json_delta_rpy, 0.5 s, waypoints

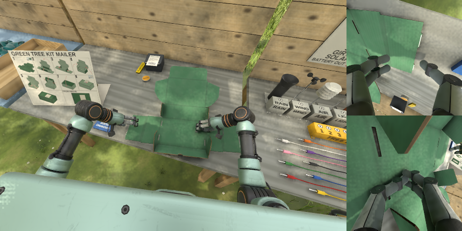R 480 -84 13, 2 71 -70, 0 70 71, 0, tips 0 1 142, 12 4 147, -12 4 147. L 451 277 42, 31 -32 -89, 0 94 -34, 61, tips 0 42 143, 12 -36 138, -12 -36 138. Base. Head 7 56. Camera 119 9 661, 55 7 -83, 12 -99 0

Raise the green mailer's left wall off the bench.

{"right": {"position": {"x": -0.9, "y": 2.0, "z": -9.7}, "rotation": {"roll": 0.8, "pitch": 0.5, "yaw": 0.1}, "thumb": {"thumb_x": 0.0, "thumb_y": -1.9, "thumb_z": 1.0}, "index": {"index_x": 0.0, "index_y": -5.9, "index_z": -2.1}, "middle": {"middle_x": 0.0, "middle_y": -5.1, "middle_z": -2.0}}, "left": {"position": {"x": 1.1, "y": 0.1, "z": -0.7}, "rotation": {"roll": 0.0, "pitch": 0.1, "yaw": 0.0}, "grip": 0.47, "thumb": {"thumb_x": 0.0, "thumb_y": -3.1, "thumb_z": -5.2}, "index": {"index_x": 0.0, "index_y": -1.3, "index_z": 0.2}, "middle": {"middle_x": 0.0, "middle_y": -1.2, "middle_z": 0.1}}, "base": {"forward": -0.1, "left": 0.1, "turn_left": 0.0}, "head": {"pan": -0.1, "tilt": 0.0}}
